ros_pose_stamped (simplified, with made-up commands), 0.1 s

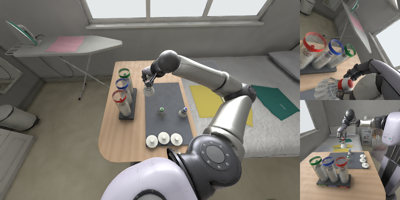R 445 -141 351, -1 1 -100, 96 29 0, 22, tips 13 21 105, 19 56 105, 5 55 105, -9 34 53. Base. Head -21 57. Camera 116 -27 736, 50 -19 -84, -36 -93 0
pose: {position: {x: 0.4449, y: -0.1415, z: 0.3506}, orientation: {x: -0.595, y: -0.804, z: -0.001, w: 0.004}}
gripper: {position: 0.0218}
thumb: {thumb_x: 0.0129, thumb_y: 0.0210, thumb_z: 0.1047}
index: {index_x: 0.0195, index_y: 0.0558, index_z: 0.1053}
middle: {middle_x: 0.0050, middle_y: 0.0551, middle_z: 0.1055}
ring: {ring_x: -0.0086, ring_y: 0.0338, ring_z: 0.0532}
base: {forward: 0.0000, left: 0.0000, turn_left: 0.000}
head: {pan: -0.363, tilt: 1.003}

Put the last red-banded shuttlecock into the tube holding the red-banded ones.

pose: {position: {x: 0.4706, y: -0.0691, z: 0.3599}, orientation: {x: -0.570, y: -0.822, z: -0.001, w: 0.002}}
gripper: {position: 0.0069}
thumb: {thumb_x: 0.0130, thumb_y: 0.0242, thumb_z: 0.1037}
index: {index_x: 0.0193, index_y: 0.0553, index_z: 0.1052}
middle: {middle_x: 0.0049, middle_y: 0.0538, middle_z: 0.1054}
ring: {ring_x: -0.0086, ring_y: 0.0338, ring_z: 0.0537}
base: {forward: -0.0002, left: -0.0002, turn_left: 0.000}
